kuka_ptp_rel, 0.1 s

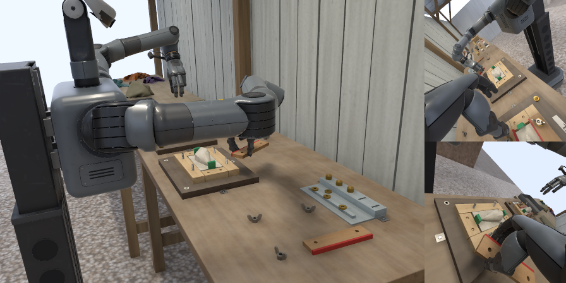R joints 84 34 -72 86 121 -68 -58, 510 91 104, 0 0 -100, -50 86 1, 39, tips 17 14 124, 26 70 125, 6 70 124, -14 42 57. L joints 63 108 -59 77 143 -104 -95, 416 539 242, 1 0 -100, 0 100 0, 71, tips 16 -3 123, 27 -90 125, 6 -90 125, -13 -40 66. Torso joints 612. Base. Camera 23 -981 542, 32 89 -32, 93 -36 -6

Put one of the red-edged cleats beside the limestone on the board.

R: PTP_REL {A1 0.29, A2 -1.71, A3 0.63, A4 -1.91, A5 0.62, A6 -2.73, A7 -3.23}
R: GRIP(24.7)
L: PTP_REL {A1 0.01, A2 0.04, A3 0.01, A4 0.06, A5 0.01, A6 0.01, A7 0.04}
L: GRIP(71.1)
